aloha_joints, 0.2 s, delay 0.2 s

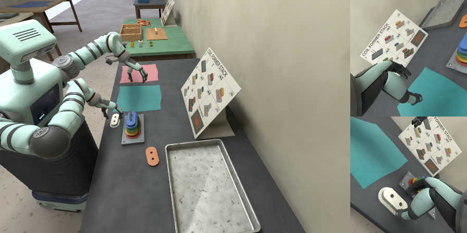R joints 114 42 -72 127 100 -114 136, 460 21 842, 0 0 -100, 98 22 0, 48, tips 13 9 104, 18 70 105, 3 70 105. L joints 111 81 -59 121 112 -105 101, 550 193 951, 0 0 -100, -100 0 0, 52, tips 12 -7 104, 18 -71 106, 3 -71 105. Torso joints 78. Base. Camera 824 -557 1403, -8 74 -67, 99 11 0
[1.946, 1.408, -1.038, 2.111, 1.963, -1.839, 1.757, 0.64, 0.012, -0.007, 0.104, 0.018, -0.071, 0.106, 0.003, -0.071, 0.105, 1.995, 0.729, -1.264, 2.223, 1.737, -1.995, 2.365, 0.60, 0.013, 0.009, 0.104, 0.018, 0.070, 0.105, 0.003, 0.070, 0.105, 0.078, 0.000, 0.000, 0.000]

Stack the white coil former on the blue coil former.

[1.947, 1.406, -1.039, 2.110, 1.962, -1.840, 1.758, 0.64, 0.013, -0.007, 0.104, 0.018, -0.071, 0.106, 0.003, -0.071, 0.106, 1.962, 0.716, -1.287, 2.227, 1.686, -1.988, 2.373, 0.52, 0.013, 0.013, 0.104, 0.018, 0.066, 0.105, 0.003, 0.066, 0.105, 0.078, 0.000, 0.000, 0.000]
